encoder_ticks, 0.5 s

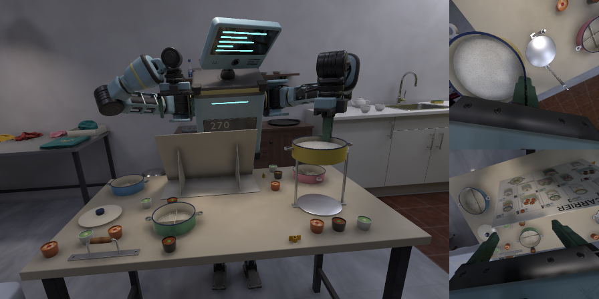R joints 121 50 -58 129 -59 115 -93, 319 -223 1164, 0 -1 -100, 0 100 -1, 110. L joints 122 34 -82 72 93 -105 -97, 589 253 1103, 0 0 -100, -70 71 0, 2. Torso joints 443. Base. Camera 1261 -93 1287, -96 5 -29, 7 100 -5
3424,2620,1388,3515,1372,3362,991,110,3431,2437,1120,2868,3106,848,947,2,443,0,0,2048

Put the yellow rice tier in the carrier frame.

3425,2620,1388,3517,1373,3361,993,110,3421,2533,1143,3009,3121,845,987,0,443,0,0,2048
